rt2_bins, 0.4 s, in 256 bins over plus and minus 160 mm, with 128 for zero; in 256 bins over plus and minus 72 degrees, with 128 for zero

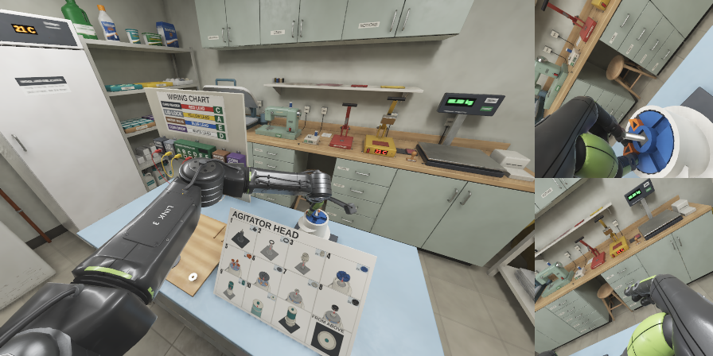R 442 -366 470, 40 83 -38, 90 -44 -4, 96, tips 15 -12 123, 21 106 124, 4 106 125, -13 107 122, -28 104 102. L 634 95 187, 6 26 -96, -99 14 -2, 2, tips 17 -34 124, 17 -57 126, 6 -45 63, -10 -43 56, -22 -41 51. Base. Camera 105 34 650, 77 35 -53, 41 -91 0

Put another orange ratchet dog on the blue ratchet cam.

0 128 128 128 128 128 128 0 128 128 128 128 128 128 128 128 128 128 128 128 128 128 128 128 128 128 128 128 128 240 127 143 132 126 113 132 128 128 128 128 128 128 128 128 128 128 128 128
